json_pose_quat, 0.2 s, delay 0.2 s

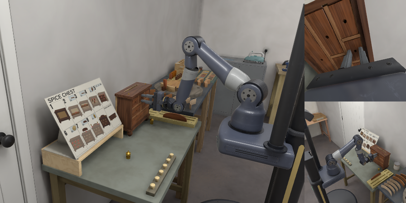R 643 -98 199, 100 0 0, 0 0 100, 24. Base. Camera 103 1152 685, 34 -88 -35, -92 -38 5
{"arm": {"position": [0.643, -0.098, 0.199], "rotation": [0.500, 0.502, 0.498, 0.500], "gripper": 0.024}, "base": [0.000, 0.000, 0.000]}

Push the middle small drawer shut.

{"arm": {"position": [0.619, -0.092, 0.197], "rotation": [0.481, 0.520, 0.500, 0.498], "gripper": 0.023}}
